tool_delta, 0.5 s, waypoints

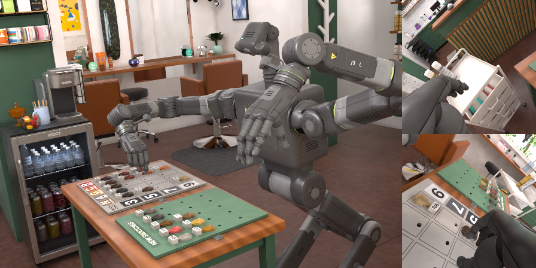R -255 516 1506, 4 100 -6, 53 -8 -85, 20, tips 15 22 125, 16 71 126, 6 43 74, -10 41 66, -21 39 60. L 110 281 890, 0 100 0, 85 0 53, 96, tips 15 12 123, 21 -106 124, 4 -106 125, -13 -107 122, -28 -104 102. Base. Camera 1430, -2 26 97, 100 8 0

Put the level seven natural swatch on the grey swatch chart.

R470700515505500500499t501500500i500500500m500500500r500500500l500500500 L499500500
